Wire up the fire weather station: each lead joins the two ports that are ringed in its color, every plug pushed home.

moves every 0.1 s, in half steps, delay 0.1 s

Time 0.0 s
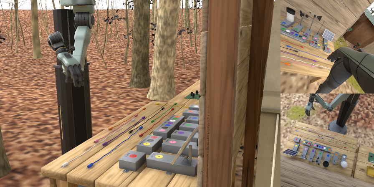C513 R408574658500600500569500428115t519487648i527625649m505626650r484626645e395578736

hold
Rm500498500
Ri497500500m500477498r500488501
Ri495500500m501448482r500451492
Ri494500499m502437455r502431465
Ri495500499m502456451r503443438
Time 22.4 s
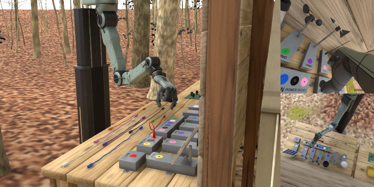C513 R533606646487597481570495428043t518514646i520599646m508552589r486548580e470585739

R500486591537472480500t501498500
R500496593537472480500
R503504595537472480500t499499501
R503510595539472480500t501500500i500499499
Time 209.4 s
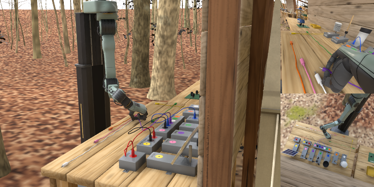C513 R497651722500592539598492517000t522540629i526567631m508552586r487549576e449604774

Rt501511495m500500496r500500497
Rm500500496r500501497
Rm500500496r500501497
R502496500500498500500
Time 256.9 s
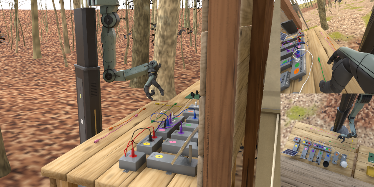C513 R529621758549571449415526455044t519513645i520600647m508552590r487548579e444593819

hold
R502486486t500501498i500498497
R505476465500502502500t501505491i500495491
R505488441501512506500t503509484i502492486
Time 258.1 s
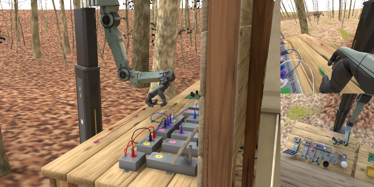C513 R526634728506581442400504495024t522525629i523582631m508553590r487548580e474589806

R500548486502522514500t500505500
R500546490504518512500t500500499i500498499m500500499r500500499
R501540496504516510500t500499500i500500499
R500524500501510508500t501500500
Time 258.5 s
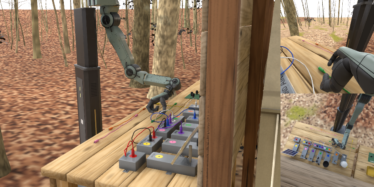C513 R525645725489582443401494511018t522529628i523581630m508552590r487549580e487583798

R500508500t500502500i500498500m500500499
R498500500t501504499i501496499m500500496r500500496
R498498500502500498500t500501500i500501501m500500501r500500501
Rm500500502
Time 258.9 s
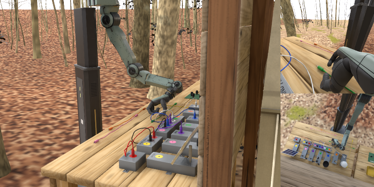C513 R525647725485581444401492514015t523532628i524578629m508553587r487549577e492581796

R500502498
R493506491
R485508480
R475512471
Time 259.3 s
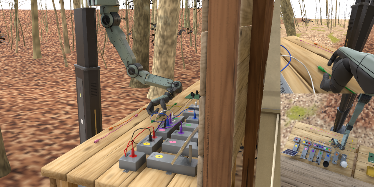C513 R524648724486582444401492514017t522531629i523582631m508552589r487548580e491581795

R472518466
R480520475
R492518487
R497516494
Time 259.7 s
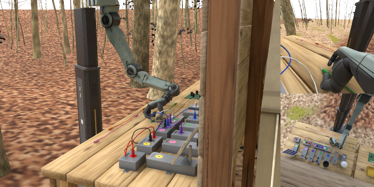C513 R519651718486582444401492514017t522531629i523582631m508552589r487548580e489581793

R499514496t500501500i500498500
R500508498t500505500i501495500
R500504500i501495500
R500502500i501495500
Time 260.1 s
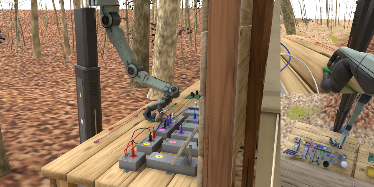C513 R518654717486582444401492514013t522534629i524578631m508552589r487548580e491580791

Rt500502500i500495500
Ri500495500
Rt499502500i500495500
Rt500503500i501495500
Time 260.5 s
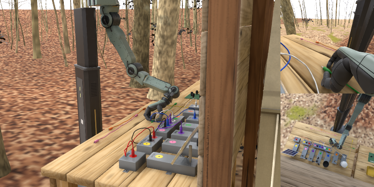C513 R518654717486582444401492514006t522537629i524572631m508552589r487548580e491580791

Rt500503500i501495500
Rt500503500i500494500
Rt500501499i500498499r500500499
Rt501504497i501496496m500500497r500500497
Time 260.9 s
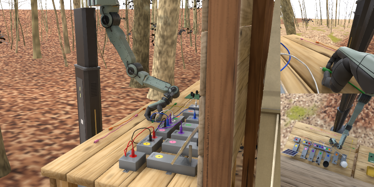C513 R518654717486582444401492514002t522539629i524567632m508552589r487548580e491580791

R500500500t501508496i502493495m500500496r500500496
R500494500t501508496i501493495m500500496r500500496
R500486500t501508497i501492496m500500496r500500496
R500474500t501505499i501495498m500500496r500500497
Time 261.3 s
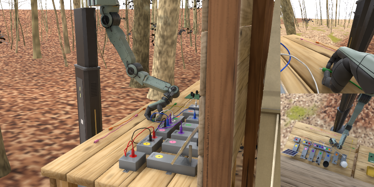C513 R518653717486582444401492514001t522540628i525567630m508553585r487549575e490580792

R498468500500502500500t501504499i501496498m500500496r500500497
R498478500m500500496r500501497
Rt500504499m500500496r500501497
Rm500500497r500501497
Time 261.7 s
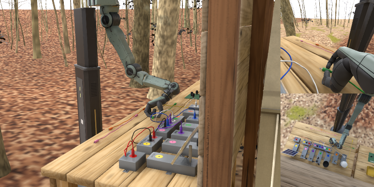C513 R518648717486582445401493515001t522540628i525567631m508553580r487549571e489581793

Rm500501497
R500496500500498502500r499501498
R502480500502490510500
R502460500505482519500
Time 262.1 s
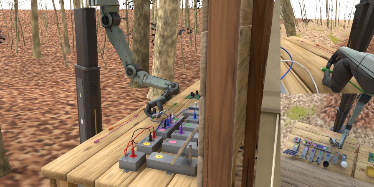C513 R518648717485582445401491513001t522540628i525567631m508554576r486550568e489581793

R506446499507472529500t501504498i501495497r500501499
R508440497508464535500t501505498i501494497
R508438497508462539500t501506497i501493496
R510436496508462539500t501507497i501492496
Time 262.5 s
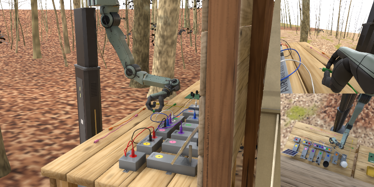C513 R519637717480582446404472493001t522540628i525567631m508554576r486551567e487583796

R513436494508462539500t501508496
R515438492508462539500t501509496i502491495
R517438491508460541500
R519438491506460542500t501510496i502490494
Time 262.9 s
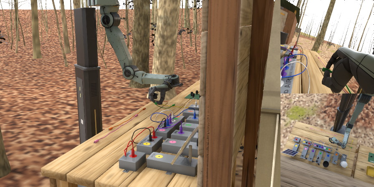C513 R522621715471579445426446461001t522540628i525567631m508554576r486552567e483585800

R523440490506460540500
R524442488508460539500
R526444486508462539500
R530446483508462539500
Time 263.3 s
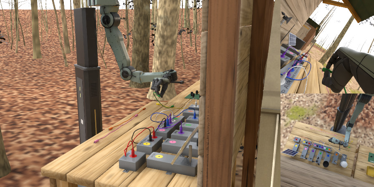C513 R527608712465573442460432439001t522540628i525567631m508554576r486552567e478588804

R535450480508460537500
R541458477508460537500
R547474475508460539500
R552490472508460539500
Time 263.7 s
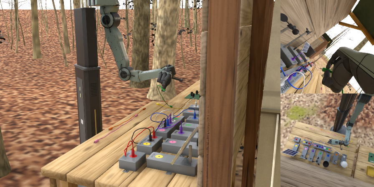C513 R535597707462567436500431427001t522540628i525567631m508554576r486552567e476589805

R550512472508460537500
R547532477508460537500
R539548480510460537500
R532558483510460537500
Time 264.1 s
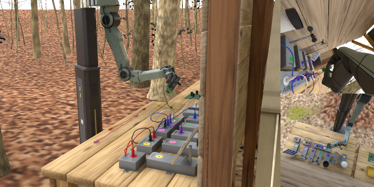C513 R546601701462561430541443429001t522540628i525567631m508554576r486552567e476588804

R524564486510460537500
R519564489510460537500
R515566494512460537500
R511568494512460537500
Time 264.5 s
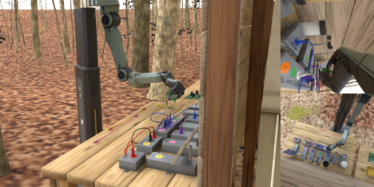C513 R551612698466556425571462440001t522540628i525567631m508554576r486552567e473589804

R508566497511462535500
R506562497509464535500
R504556497509468529500
R502550498508474523500
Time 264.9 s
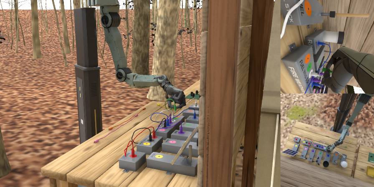C513 R553627697473553420593493464001t522540628i525567631m508554576r486552567e470590803

R498532500506484515500
hold
Rt501509496i502490495
R500500500t501506498i502493497
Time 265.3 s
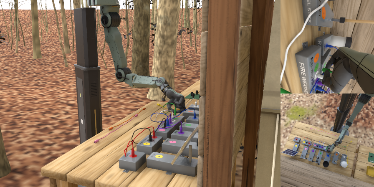C513 R553633697476553419596502473001t522540628i525567631m508554576r486552567e470590802

Rt501505498i501494497
R500506500499500496500
R498514500497500494500
R498516502497500494500
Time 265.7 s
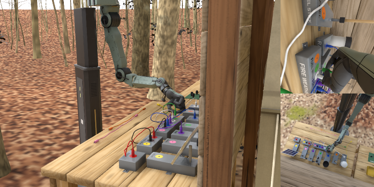C513 R553634697477554419596500473001t522540629i525567631m508554576r486552567e470590802

R500510502
R500508500500500500500
R500510500
R500508500
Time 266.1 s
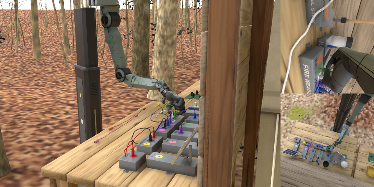C513 R553636697478553418596499473001t522540629i525567631m508554576r486552567e469590802

Ri501494497
Rt501507497i501493496
Rt501508497i502492496
Rt501509497i502491495
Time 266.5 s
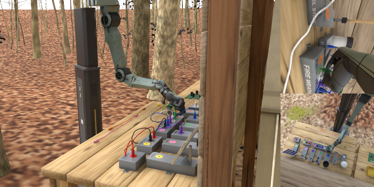C513 R553637697478553418596499473001t522540629i525567631m508554576r486552567e469590802

Rt502510496i502490494
Rt502510496i502489494
R498502500505500493500t502517492i503483490m500500501r500500501
R498504498511502480500t504525486i505476483
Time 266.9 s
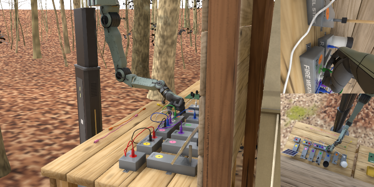C513 R553637697478554419596498473000t522541629i526567632m508554576r486552567e469590802

R495506497516502473500t504526484i505475481
R496506499518502471500t505527484i506474480m500500499
R500504498514500475500
R502508500r500500499
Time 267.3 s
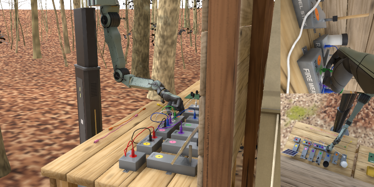C513 R553638697489566426594483470000t520541629i524567632m508554576r486552568e467590802

R502512500501500496500
R502516500
R502522500
R502526500
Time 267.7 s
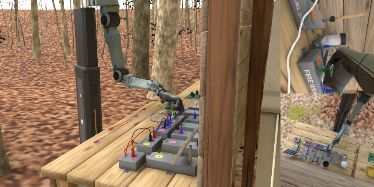C513 R553639697491567426593480471000t519542628i524567633m508554576r486552567e466590802

R502526500
R502524500
R502526500
hold
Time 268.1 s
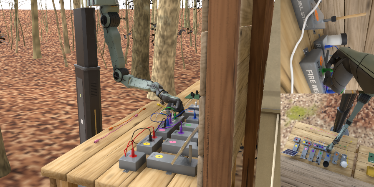C513 R553640697492567426593479471000t518542628i524567632m508554576r486552567e466590802

hold
R500514498t508524487i506476483m500500501r500500501
R500504500500500500500t506512494i503489491m500499506r500498505
R500502498t505498499i500505497m500499510r501497508
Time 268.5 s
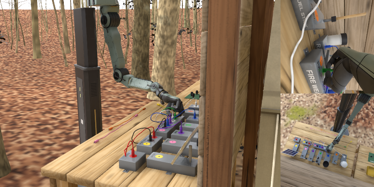C513 R553640697491567426593480471000t518542628i524567632m508554577r486551568e466590802

R500500500500500498500t504502500i499502498m500501509r500499506
R504494510506500497500t504499501i499505500m500500507r500499508
R507484519512500496500t502495501i499508500m500500503r500499509
R509472533517500495500t501491500i498510500m500500502r500500508
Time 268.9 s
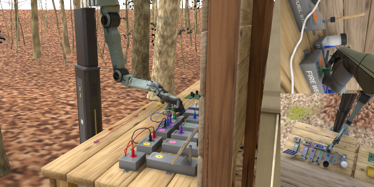C513 R553639698493569428593479470003t523541629i524572630m508553588r486548578e465591803

R511464547521500495500t500489500i499510500m500500501r500500502
R516454562519500495500t499490500i499509500r500500498
R519446568514500496500t499490500i499509500r500500497
R512434549508500499500t498490505i498510505
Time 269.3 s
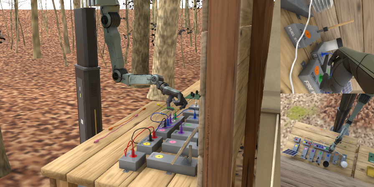C513 R557631710496579438592479467022t523528629i523585630m508553589r487548581e463591806

R500422526t496490512i497510511
R491414518t496490515i498508514
R479416523t498494511i499503509
R463430534t499498504i500503504
